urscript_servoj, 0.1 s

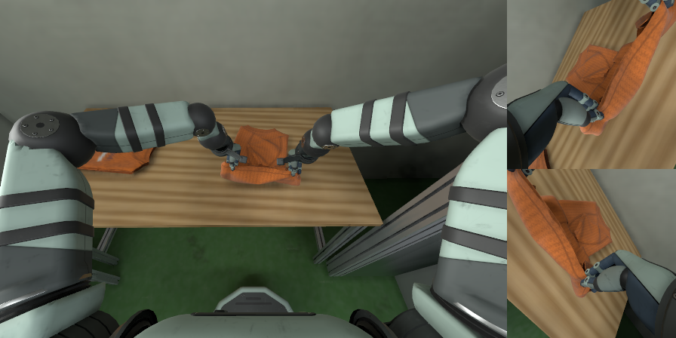R joints 135 15 31 109 33 -4 -9, 507 -134 184, -21 -2 -98, 97 8 -21, 0, tips 12 35 105, 19 43 106, 2 40 105, -10 38 102. L joints 111 23 69 96 59 3 -36, 532 67 187, -17 6 -98, -93 33 18, 0, tips 13 -31 105, 18 -43 106, 3 -43 107, -11 -39 102. Torso joints 762. Base. Head 0 52. Camera 126 0 689, 62 0 -79, 0 -100 0
servoj([2.3574, 0.2620, 0.5495, 1.9005, 0.5708, -0.0765, -0.1546]) # right
rq_move(255) # right
set_thumb([0.012, 0.035, 0.105]) # right
set_index([0.019, 0.043, 0.106]) # right
set_middle([0.002, 0.040, 0.105]) # right
set_ring([-0.010, 0.038, 0.102]) # right
servoj([1.9427, 0.3979, 1.1990, 1.6671, 1.0324, 0.0553, -0.6247]) # left
rq_move(255) # left
set_thumb([0.013, -0.031, 0.105]) # left
set_index([0.018, -0.043, 0.106]) # left
set_middle([0.003, -0.043, 0.107]) # left
set_ring([-0.011, -0.039, 0.102]) # left
set_torso([0.762])
set_base([0.000, 0.000, 0.0000])
set_head([-0.0008, 0.9062])

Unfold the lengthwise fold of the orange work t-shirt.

servoj([2.3519, 0.2607, 0.5481, 1.8908, 0.5690, -0.0812, -0.1590]) # right
rq_move(254) # right
set_thumb([0.019, 0.077, 0.077]) # right
set_index([0.014, 0.016, 0.091]) # right
set_middle([0.005, 0.028, 0.098]) # right
servoj([1.9397, 0.3933, 1.1974, 1.6552, 1.0302, 0.0510, -0.6306]) # left
set_thumb([0.019, -0.074, 0.078]) # left
set_index([0.015, -0.018, 0.092]) # left
set_middle([0.005, -0.027, 0.097]) # left
set_base([-0.026, 0.002, 0.0000])
set_head([0.0016, 0.9070])
